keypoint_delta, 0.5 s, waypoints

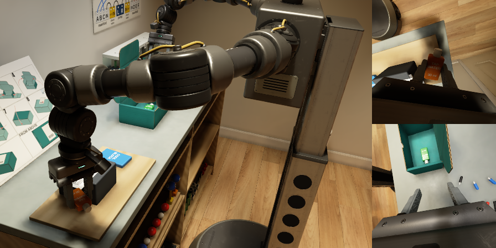R -87 493 1489, -12 89 -45, -96 1 27, 66. L -208 564 632, 0 100 -1, -73 0 -69, 35. Base. Camera 663, 4 47 88, 100 -8 0

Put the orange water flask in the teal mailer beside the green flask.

R500500500 L509475559513499495485499506
